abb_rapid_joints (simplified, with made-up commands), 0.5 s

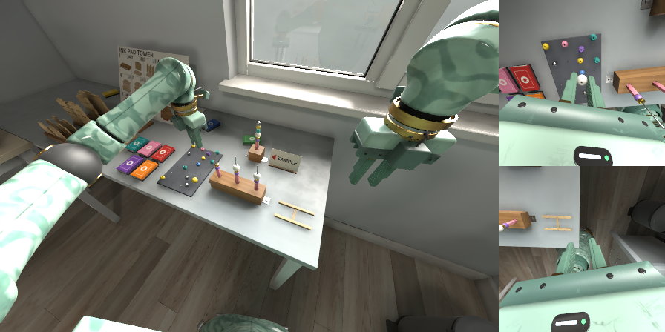R joints 136 47 -108 121 -100 102 -142, 440 -188 212, 0 1 -100, 0 -100 -1, 26. L joints 82 32 -52 79 117 -139 53, 616 252 106, 2 0 -100, -57 -82 -1, 19. Torso joints 204. Base. Camera 206 11 475, 66 9 -74, 14 -99 0
T_ROB_R: MoveAbsJ [136.4,46.6,-107.8,120.7,-99.8,101.6,-141.8], v10, fine, tool0;
T_ROB_R: g_MoveTo 26.5;
T_ROB_L: MoveAbsJ [81.7,32.3,-51.8,78.5,117.3,-139.2,53.4], v10, fine, tool0;
T_ROB_L: g_MoveTo 18.9;
Set_torso [204.3];
Set_base [0.0,0.0,0.0];

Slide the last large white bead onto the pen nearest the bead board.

T_ROB_R: MoveAbsJ [136.3,46.6,-107.8,120.7,-99.8,101.6,-141.8], v10, fine, tool0;
T_ROB_L: MoveAbsJ [97.0,34.9,-67.2,93.8,137.6,-138.9,75.0], v300, fine, tool0;
T_ROB_L: g_MoveTo 14.8;
